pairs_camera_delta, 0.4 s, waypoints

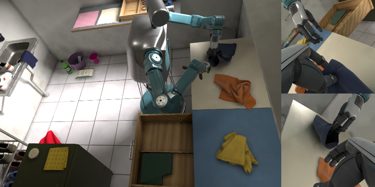R 415 -125 1424, 24 56 79, 60 -73 33, 51, tips 15 14 125, 21 79 125, 4 80 125. L 501 -276 1512, 23 60 77, 30 -80 52, 0, tips 18 -44 122, 22 -58 126, 2 -50 123. Base. Camera 2121, -24 -56 -79

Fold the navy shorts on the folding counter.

R: position x=-1 y=-1 z=-1 rotation rx=+0.1 ry=-0.6 rz=+0.3 grip=-1 thumb thumb_x=+0 thumb_y=+1 thumb_z=+0 index index_x=+0 index_y=+0 index_z=+0 | L: position x=+1 y=-28 z=-8 rotation rx=-3.0 ry=-0.8 rz=+1.4 thumb thumb_x=+3 thumb_y=-33 thumb_z=-20 index index_x=-3 index_y=+29 index_z=-15 middle middle_x=+3 middle_y=+9 middle_z=-5 | base forward=+0 left=+0 turn_left=+0.0
